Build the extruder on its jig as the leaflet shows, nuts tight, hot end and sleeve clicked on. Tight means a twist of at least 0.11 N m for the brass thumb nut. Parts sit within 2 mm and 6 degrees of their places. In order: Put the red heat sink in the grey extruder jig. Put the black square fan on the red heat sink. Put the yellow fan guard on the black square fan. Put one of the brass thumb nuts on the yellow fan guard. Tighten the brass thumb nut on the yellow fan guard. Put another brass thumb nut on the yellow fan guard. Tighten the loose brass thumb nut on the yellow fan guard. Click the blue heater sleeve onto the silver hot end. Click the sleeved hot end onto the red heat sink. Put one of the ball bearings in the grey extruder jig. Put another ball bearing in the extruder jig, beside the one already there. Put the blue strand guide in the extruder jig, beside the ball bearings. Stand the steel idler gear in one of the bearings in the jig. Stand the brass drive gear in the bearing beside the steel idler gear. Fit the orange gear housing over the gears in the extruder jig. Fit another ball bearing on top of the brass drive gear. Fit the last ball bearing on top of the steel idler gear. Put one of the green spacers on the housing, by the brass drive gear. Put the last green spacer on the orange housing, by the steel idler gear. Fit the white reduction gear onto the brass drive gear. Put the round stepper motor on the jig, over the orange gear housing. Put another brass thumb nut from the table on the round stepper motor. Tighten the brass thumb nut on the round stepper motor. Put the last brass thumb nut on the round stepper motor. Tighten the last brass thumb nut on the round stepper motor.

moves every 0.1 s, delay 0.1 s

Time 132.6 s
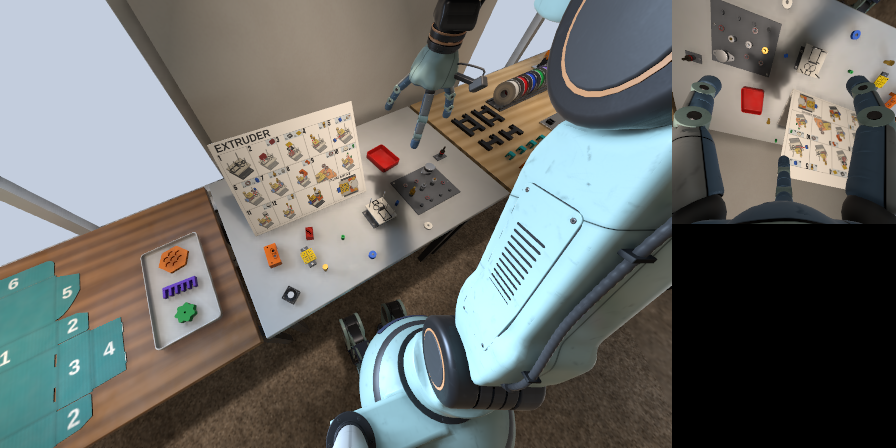C562 R551589367500600499404500471142t500418647i571541647m429541647e549512281 E483561

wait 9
R499501499t500501500i499500500m501500500
R494506493500501500500t500512500i490494500m510494500
R489511487500503500500
R487513484500504500500t500510499i491495499m509495499
R487512484500504500500t500507499i491495499m509495499
R487513485500504500500t500506500i490495500m510495500
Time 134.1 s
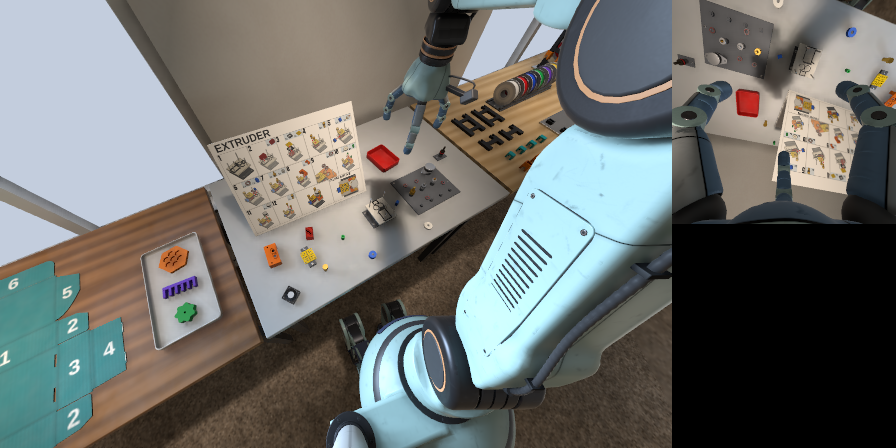C562 R546594361500600500403500475122t500431647i559534647m441534647e548510276 E483561

R487513485500505500500t500505500i490494500m510494500
R486513484500505500500t500506500i489494500m511494500
R486513484500505500500t500507500i490494500m510494500
R486513484500506501500t500508500i490494500m510494500
R487513484500506501500t500508500i490494500m510494500
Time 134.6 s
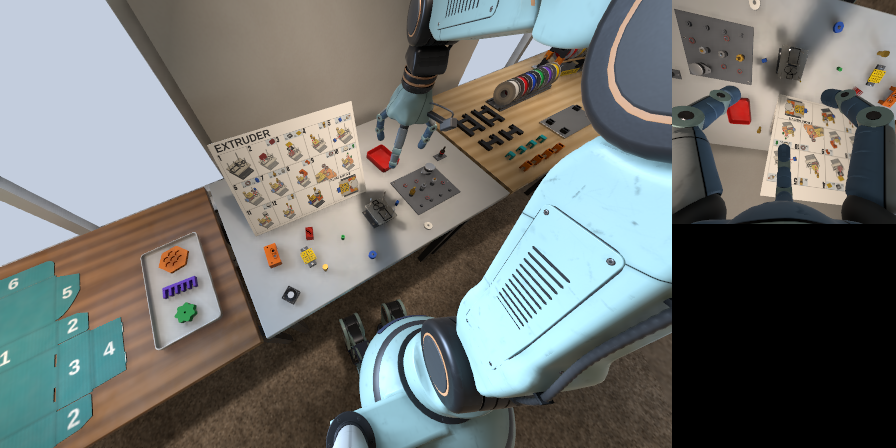C562 R539601353500600500401500484091t500441646i544526647m456526647e547508271 E483561

R487513484500505500500t500509500i490494500m510494500
R486513484500506500500t500509500i490494500m510494500
R486513484499506500500t500511500i490494500m510494500
R487513485499506501500t500512500i496497500m504497500
R487513485500506501500t500512500i496497500m504497500
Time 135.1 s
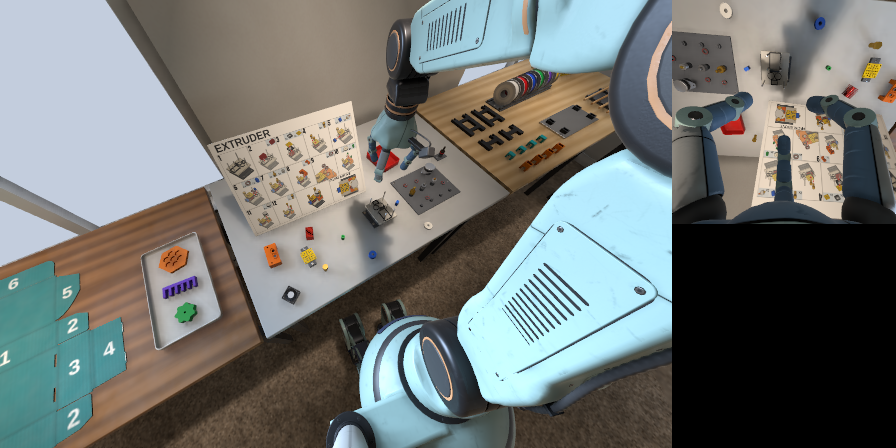C562 R531608344500600499400500495059t500456647i530517647m470517647e547507267 E483561

R487513484500506500500t500512500i497498500m503498500
R487513485500506500500t500510498i485492495m515492495
R487513485500506500500t500504500i498499500m502499500
R486513484500506500500t500512497i486492495m514492495
R486513484500506501500t500500501i506503502m494503502
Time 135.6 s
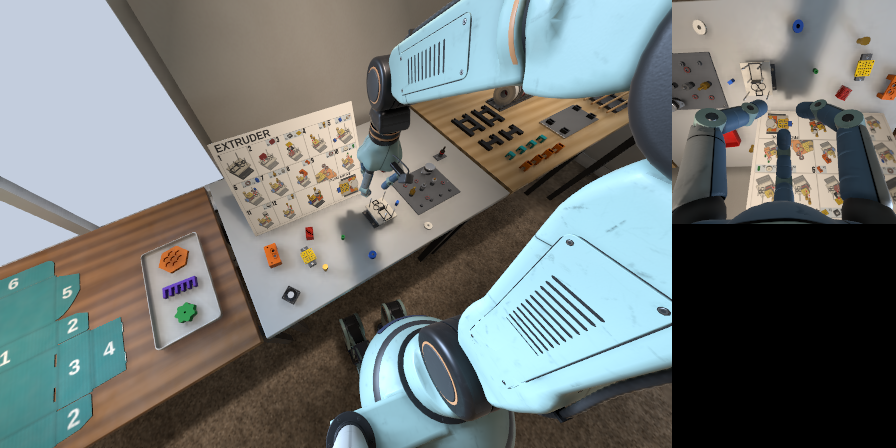C562 R524616336500600500400500507036t500470646i521512645m479512645e546507265 E483561

R486514484500507501500
R487513485500507500500
R487513485500506500500
R486513484500506501500
R486513484500506501500
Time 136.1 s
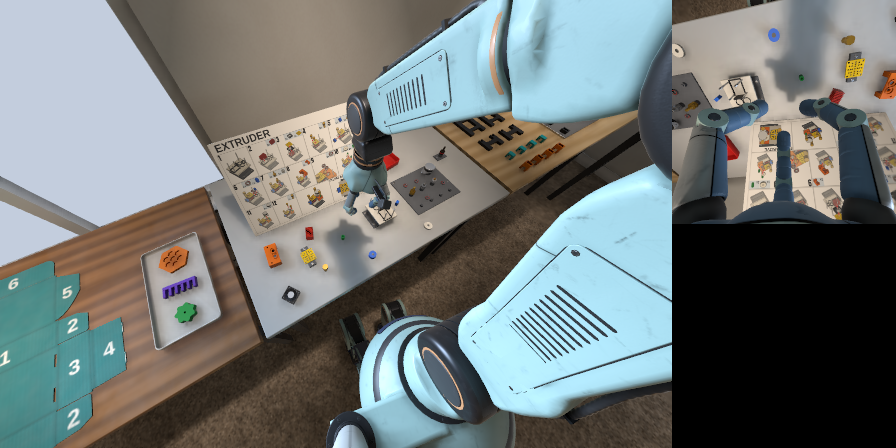C562 R517623327500600500402500519043t500471647i526514646m474514646e546507264 E483561

R486513484500505500500
R487513485499505500500
R487514484499505500500
R487514484500505501500
R486513484500505501500
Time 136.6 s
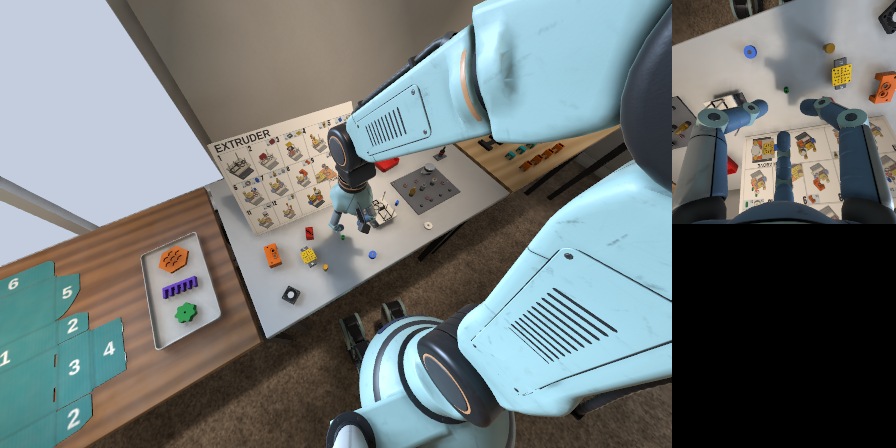C562 R509630318500600500404500529043t500471647i526515646m474515646e544507266 E483561

R486513484500505500500
R486513484500505500500
R485515483500504501500
R484516484500504501500
R482515499
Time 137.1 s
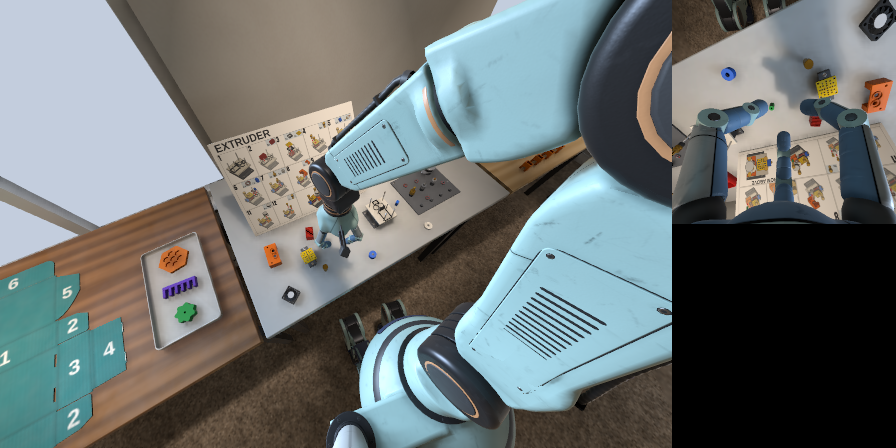C562 R502638310500600501407500537043t500471647i526515646m474515646e540509269 E483561

R479515516499501500500
R474517530
R470520537
R470521537
R472521534
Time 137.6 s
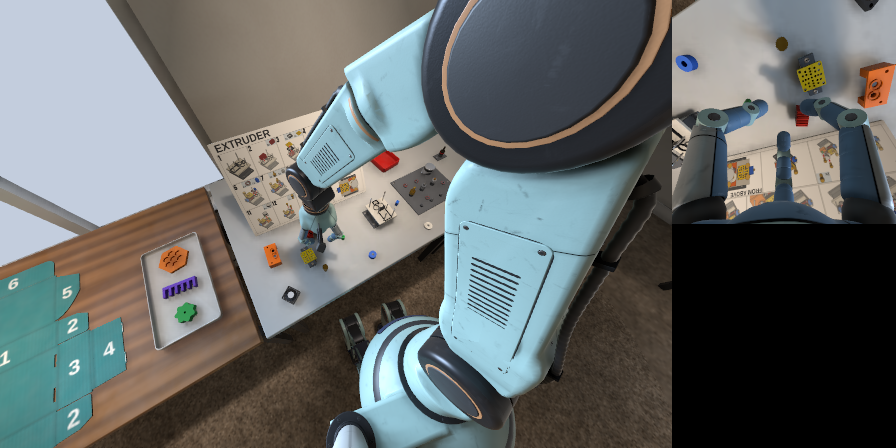C562 R488648322500600499408501539043t500471647i526515646m474515646e525518285 E483561

R480522524
R489521513
R496513505
hold
R500500500
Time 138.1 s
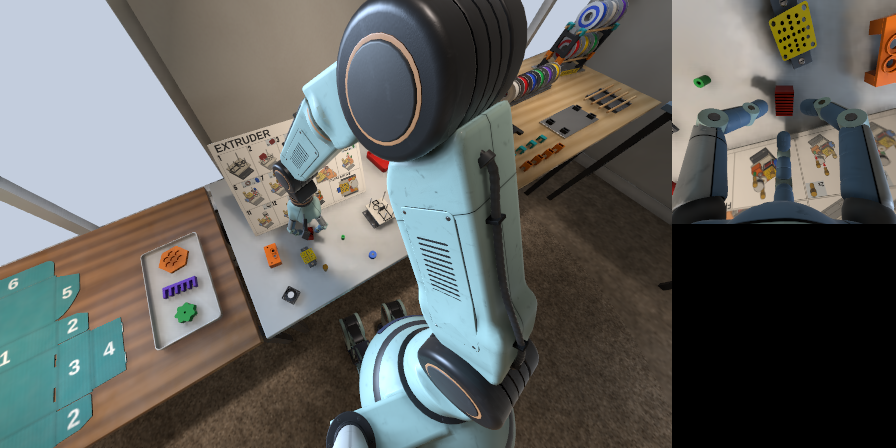C562 R481657331500600500408500539043t500471647i526515646m474515646e519526292 E483561

hold
R500501500
R500507500
R500514501501500500500
R500515501
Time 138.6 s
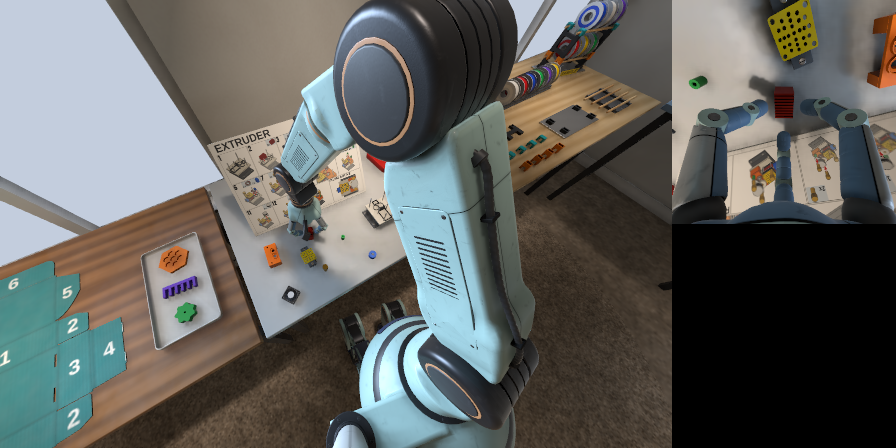C562 R481660331500600500408500539043t500471647i526515646m474515646e517527294 E483561

R500512500
R500507500
hold
hold
Rt500506500i495498500m505498500
Rt500512500i490495500m510495500
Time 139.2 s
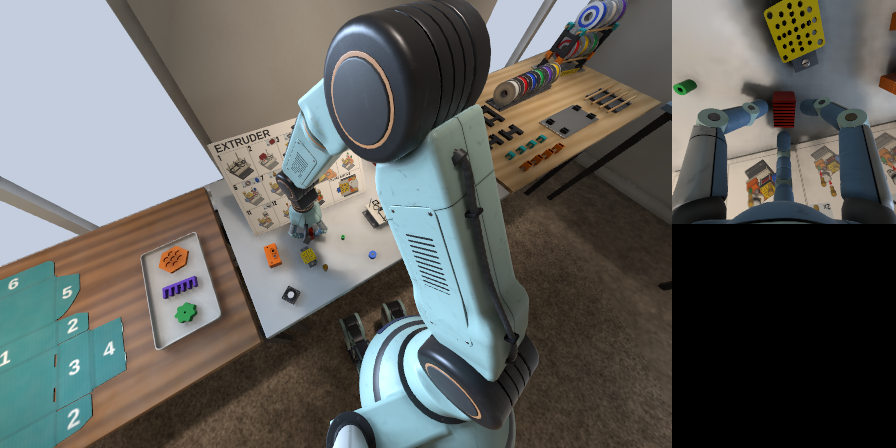C562 R481664331500600501408500539043t500471647i526514646m474515646e516529295 E483561

Rt500512500i490494500m510494500
Rt500502499i497498499m503498499
Rt500505497i493495496m506496496
Rt500510495i487492493m511494494
Rt500513494i485490492m513493493
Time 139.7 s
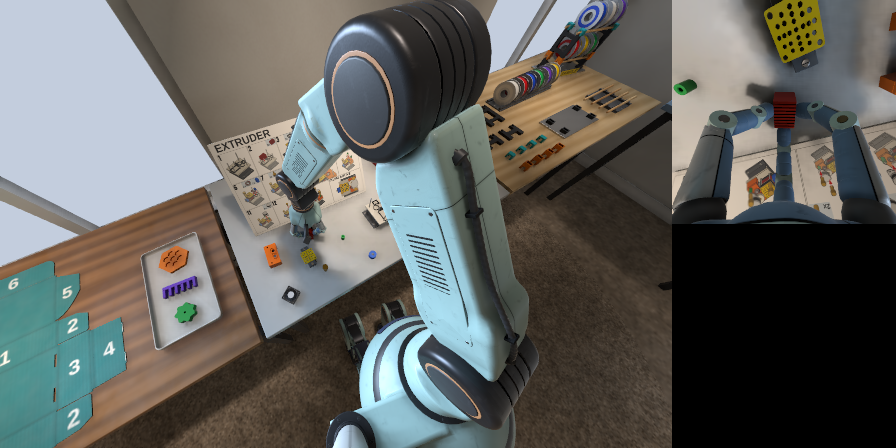C562 R481664331500600501408500539024t500480646i518511646m485509644e516529295 E483561

Ri487490493m510494495
Rt500507497i492492496m505497498
hold
hold
R500484500
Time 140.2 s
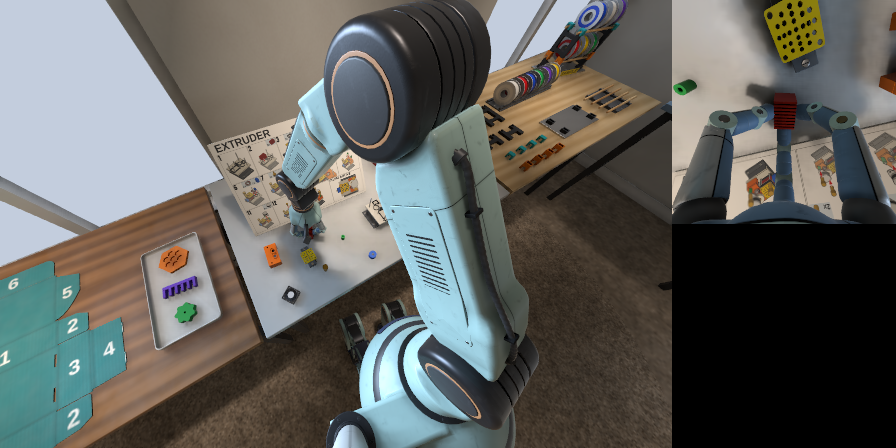C562 R481664331500600501408500539022t500481646i517511646m486508644e516529295 E483561

R503469500500503500500
R516464501500515500500
R531467504500529500500
R540476506499541501500
R541487506499548501500t500508496i491490494m507496496
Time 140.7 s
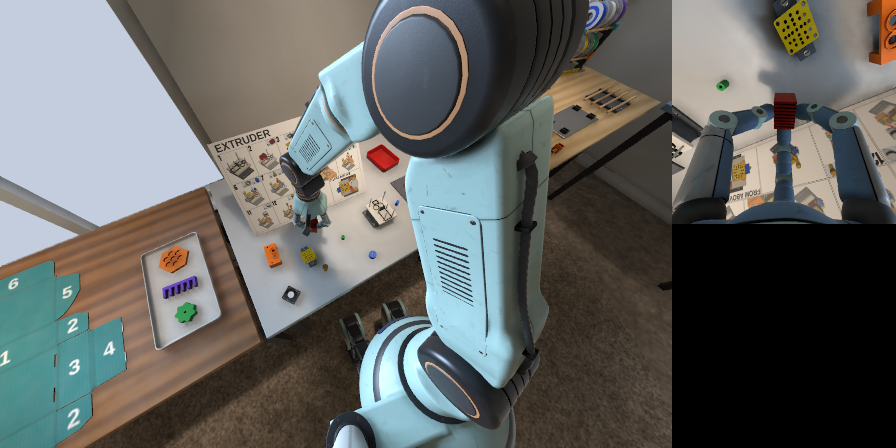C562 R489648332500600501423499564022t500481646i517511646m486508644e528519287 E483561

R540492506500552500500t500510496i489489494m508495496
R537493505500552499500t500511495i488488493m510494495
R536494505499552500500m509495495
R536494505499552500500
R535493505500551500500m508495496
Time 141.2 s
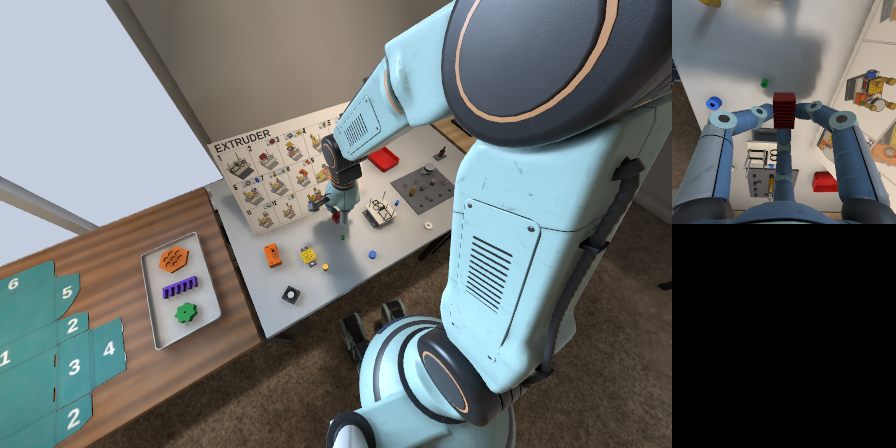C562 R510644335499600500510500600021t500480646i518510646m487508644e537515284 E483561

R536493505500553499500
R536493505500551499500
R538493506500551500500
R540493506500551500500
R541494505500547500500
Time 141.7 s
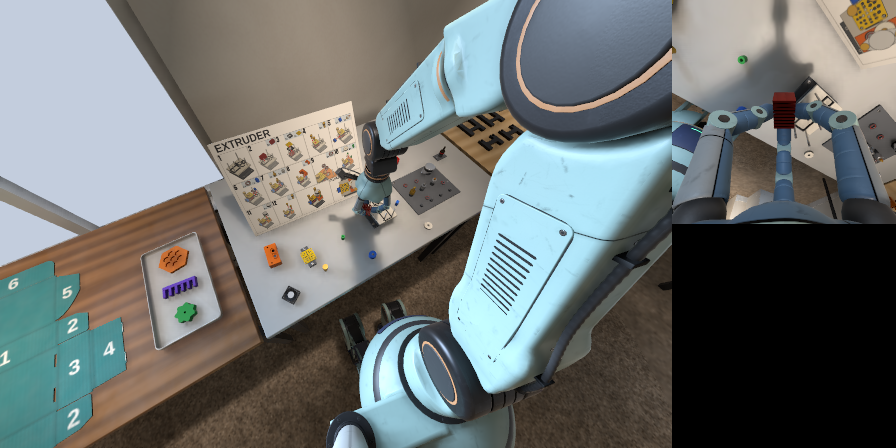C562 R531640338499600500588500547021t500480646i518510646m487508644e544512280 E483561

R534500504500536500500
R524507503499523499500
R513507502499512499500t500510496i490490494m505495497
Rt500508497i493491496m502497499
R500500500
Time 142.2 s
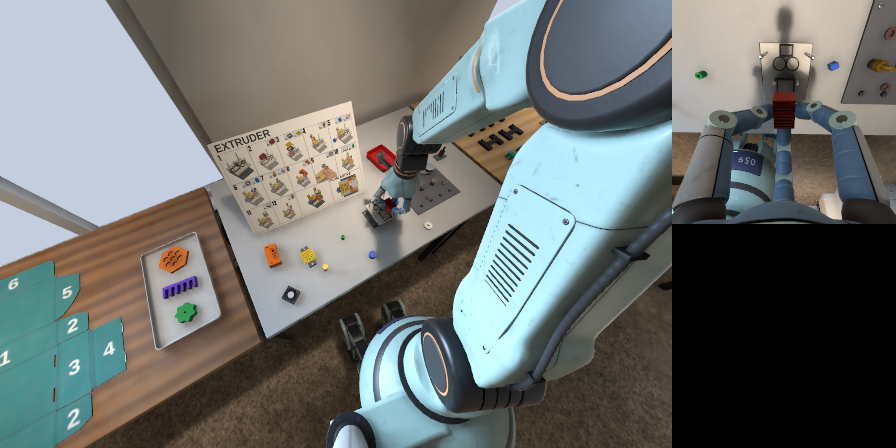C562 R544641339500600499600500500021t500480646i518510646m487507644e547513282 E483561

Rm503497498
R499501500
R499506501501499499500
R499511501502499498500
R499516501504499497500
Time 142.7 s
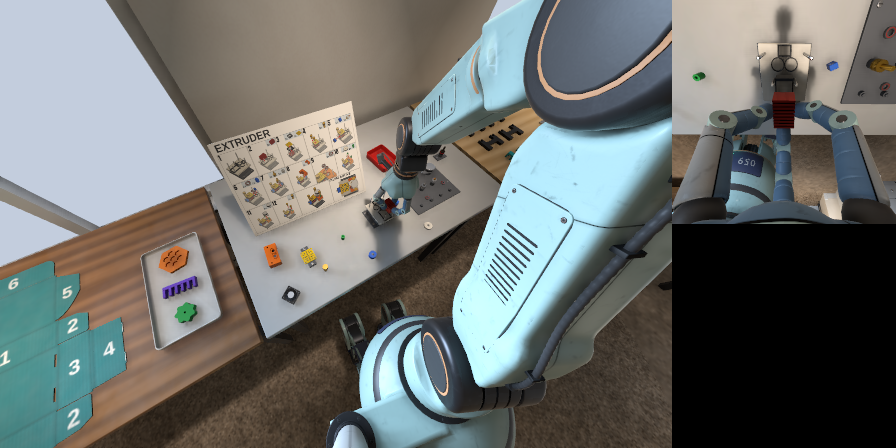C562 R544643340501600500600499501022t500480646i518510646m486507644e546513284 E483561

R500519501505500497500
R499517500504500497500
R498513500503499498500m502497498
R498507500t500509496
R499502500m502497499
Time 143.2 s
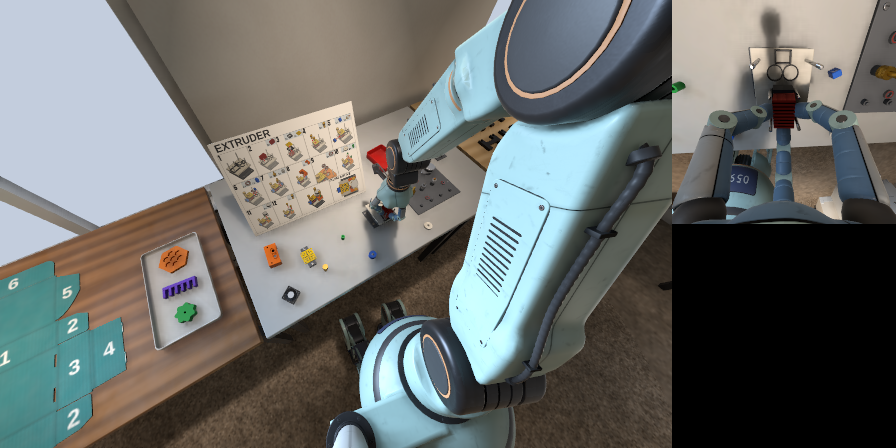C562 R544651340506600507600494502022t500480646i518510646m486507644e544516288 E483561

hold
hold
R500501500
R500501501500501500500
R500502502
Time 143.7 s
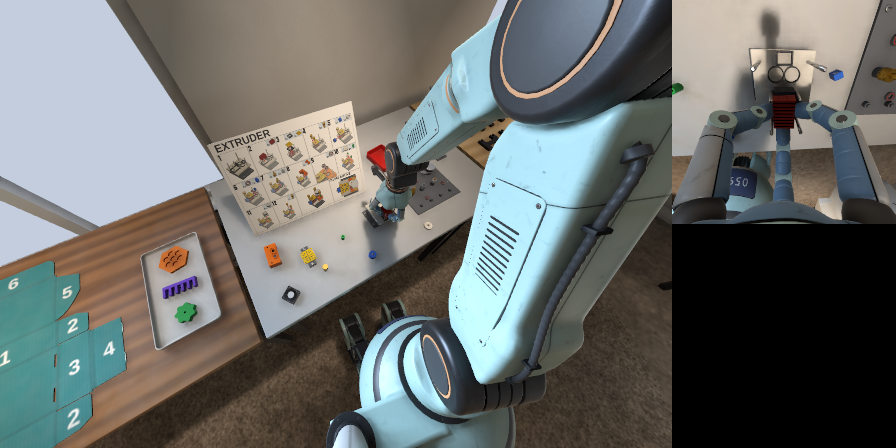C562 R543652340506600507600494502022t500480646i518510646m486507644e544516288 E483561

R500502501
R499502501
Rt500510495i491490494m505496497
R499500500t500510496i492490495m504497498
R498500500t500511495i491489494m505496497
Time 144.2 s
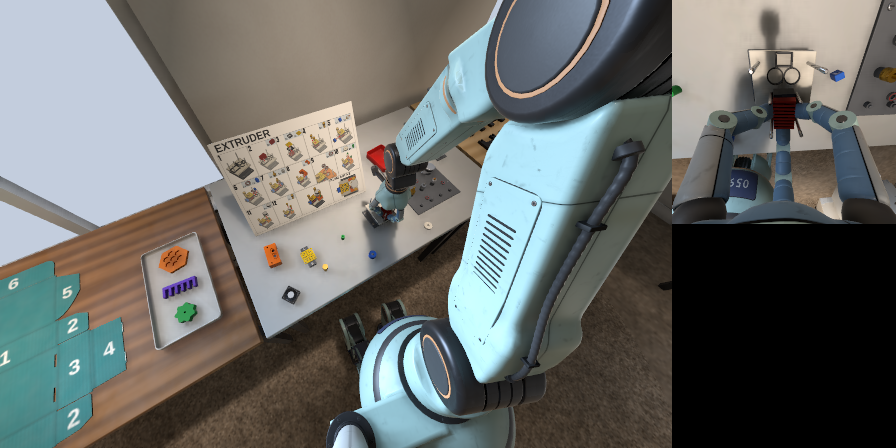C562 R543653340506600507600494501022t500480646i518510646m486507644e544517289 E483561

R499501500499500500500t500512495i489488493m507495496
R500501501498500502500t500511495i491488494m505496497
R501501501498500504500t500512495i489487493m507495497
R501501501498500504500t500510496i491488494m505496498
R501502502498500504500t500512495i489487493m506495497
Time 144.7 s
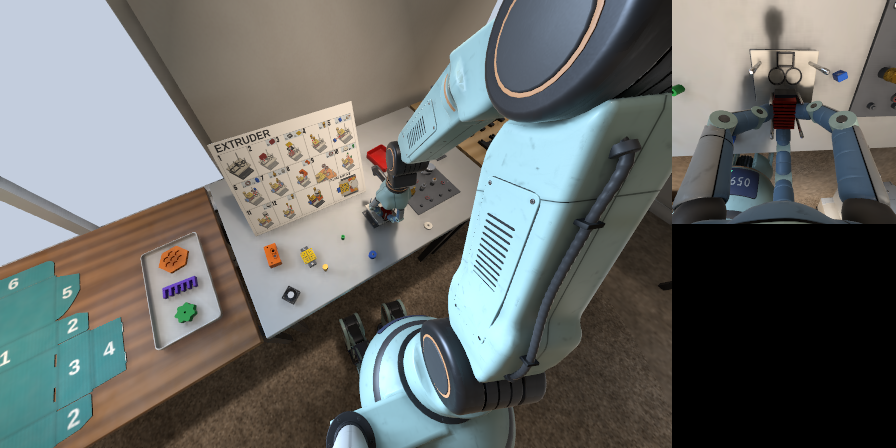C562 R543653340502600504600498501021t500480646i518510646m486507644e545517290 E483561

R501502502t500509496i493490495m502498498
R501502501499500502500t500510495i491489494m504497497
Rt501511495i490488494m506496497
Rt501513494i489487492m508495496
hold
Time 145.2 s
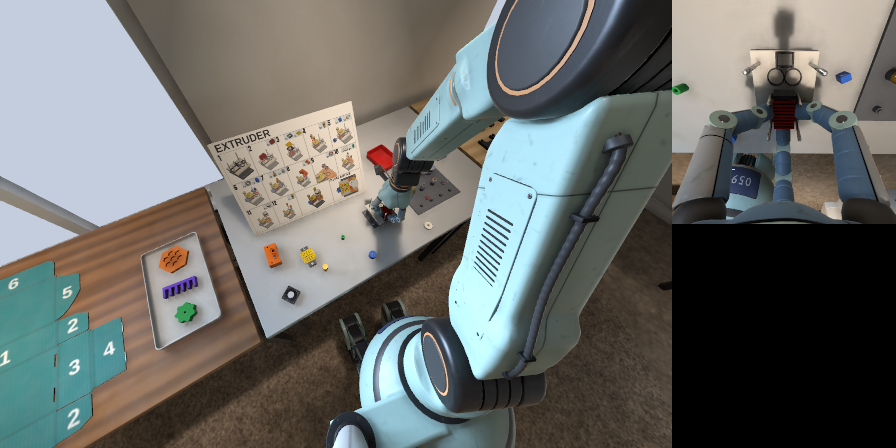C562 R544654341498600502600502501021t500480646i518510646m486507644e546518292 E483561

Rt501512494
Rt500506498i494493497m504498499
Rt500500501i500500501m500500501
Rt500498500i502501500m498501500
Rt500498500i502501500m498501500
Rt500498499m498501499
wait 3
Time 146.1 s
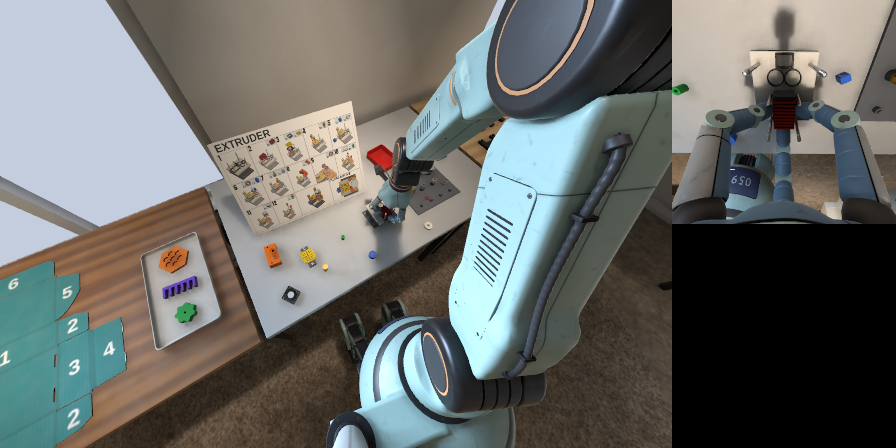C562 R544654341498600502600502501028t500477646i520512646m483509644e546518292 E483561

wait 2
R499485499t500488501i511506500m488507502
R493471498500497500500t500487501i512507500m486508502
R474477490500487499500m488508502
R453490482500476499500t500495500m493505501
R442500477499466500500
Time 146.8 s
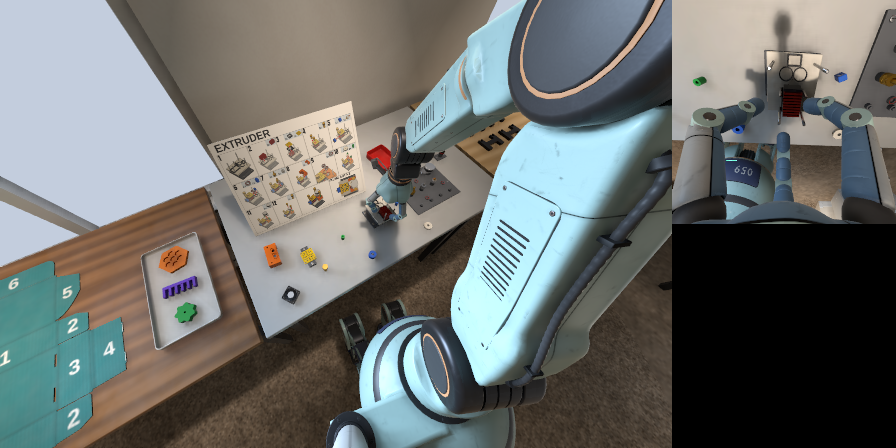C562 R536645338499600502599501514054t500465647i531518646m471516646e543513283 E483561

R440505472499460500500
R443507469499456500500
R444507465499453500500
R445507461499451500500
R447507458499450500500
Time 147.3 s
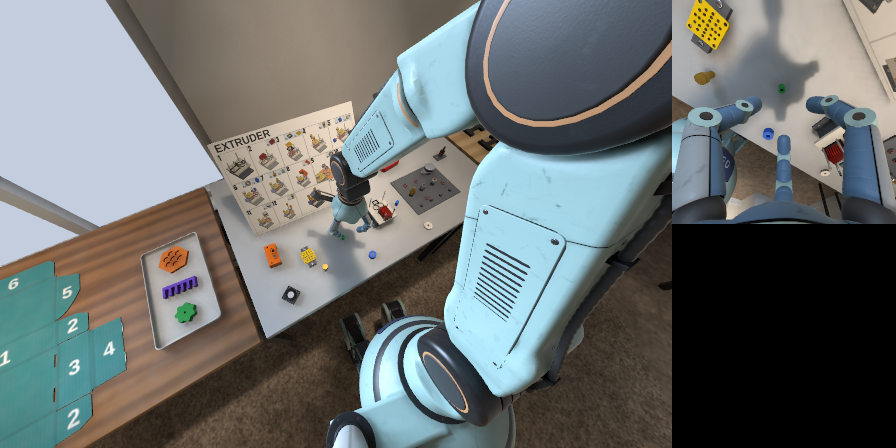C562 R505648321500600501560500580058t500463647i532519646m469518646e533514280 E483561

R450507454499450500500
R453507452500452500500
R457507449500455501500
R460507447499459501500
R465510449499465500500
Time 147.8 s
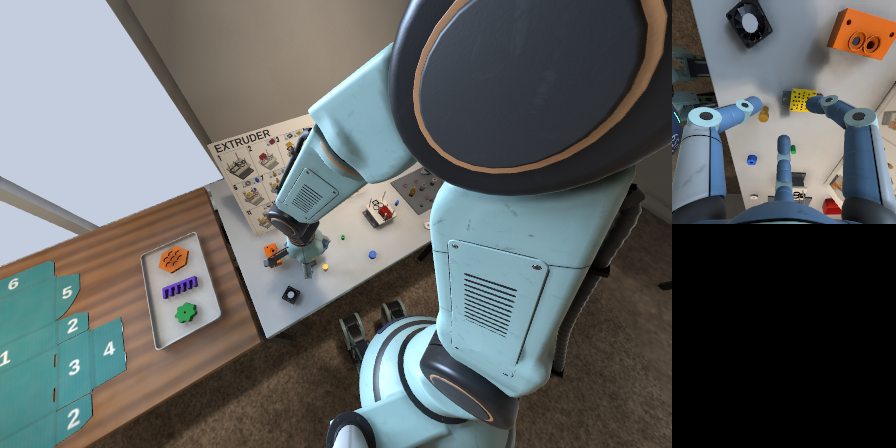C562 R480651296500600501476499597058t500463647i532519646m469518646e521515275 E483561

R472513457499474500500
R483521471499484501500
R493525487499493501500
R498517497
hold
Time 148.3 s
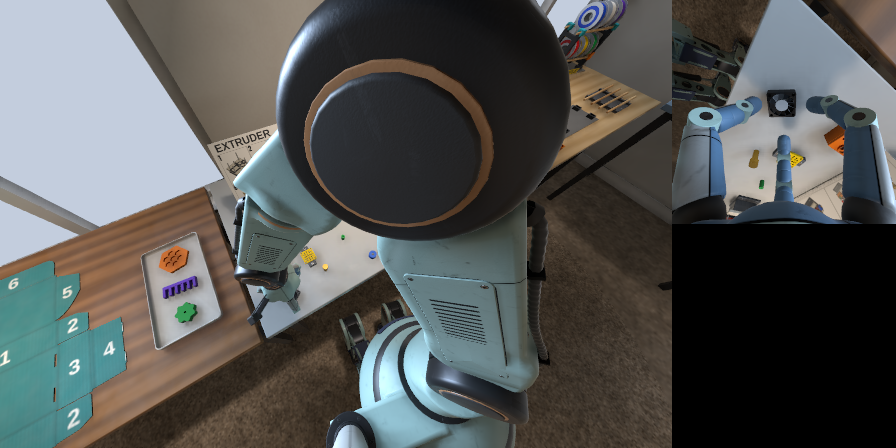C562 R470660280501600500445500583058t500463647i532519646m469518646e509521274 E483561

hold
R501500500
hold
hold
R502506500500499500500
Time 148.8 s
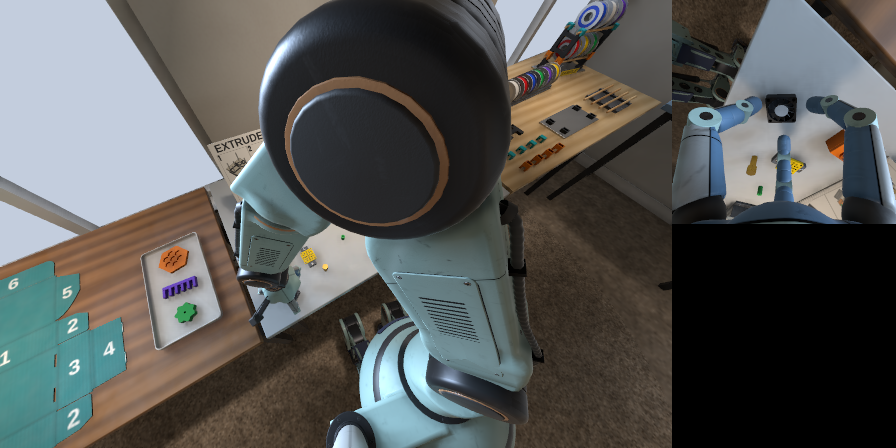C562 R469661280500600500445500584058t500463647i532519646m469518646e509521274 E483561

R504512501500498500500
R503513501
R501510500
R500505500
R500502500
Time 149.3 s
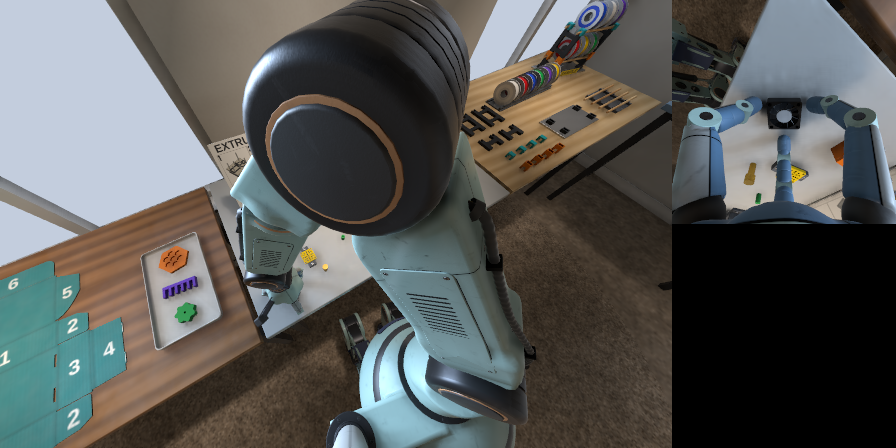C562 R471666280500600500444500583058t500463647i532519646m469518646e506523276 E483561

hold
Rt500506500i496497500m504498500
Rt500512500i490494500m510494500
hold
Rt500504499i495497499m505497499
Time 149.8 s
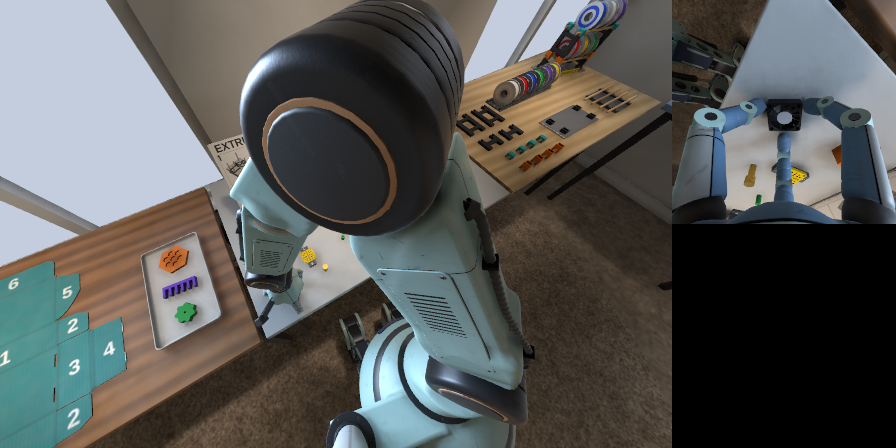C562 R471666280500600500444500583043t500470647i526516647m476514646e506523276 E483561

Rt500506497i492494496m506496497
Rt500510496i487492494m510494495
Ri488492495m509495496
Ri490492496m508496497
Rm508497497
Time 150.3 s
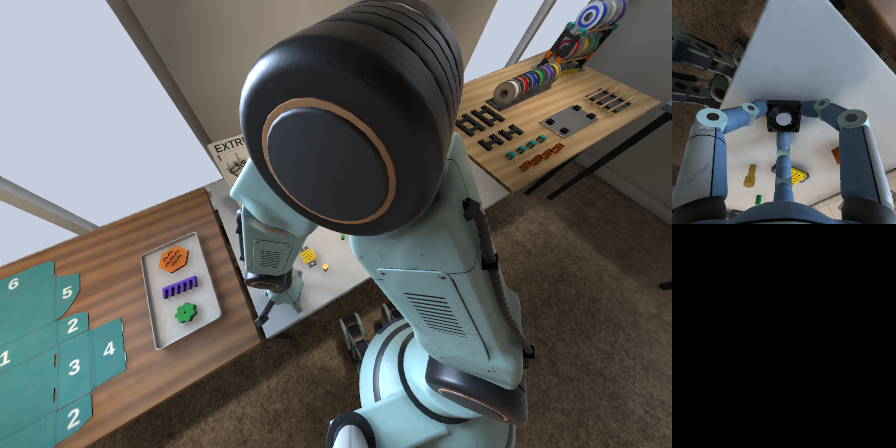C562 R471666280500600500444500583040t500470646i525515646m478512645e506524276 E483561

hold
hold
R499485500
R501470503500501500500
R510464515500508500500i490491496
